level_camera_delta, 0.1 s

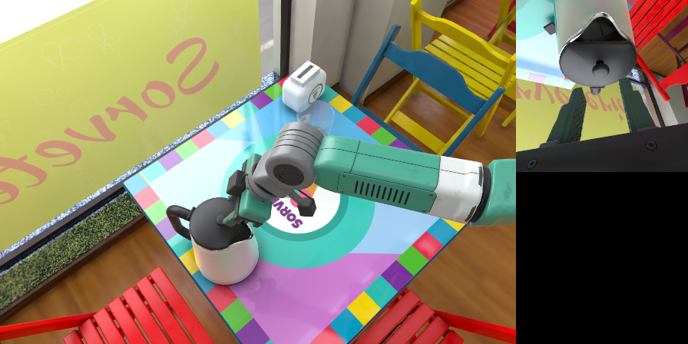R -74 639 314, -49 87 6, -12 0 -99, 38. Base. Camera 1677, -4 85 53, 100 4 0

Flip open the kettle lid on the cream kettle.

R480535503500500500497 B500500500
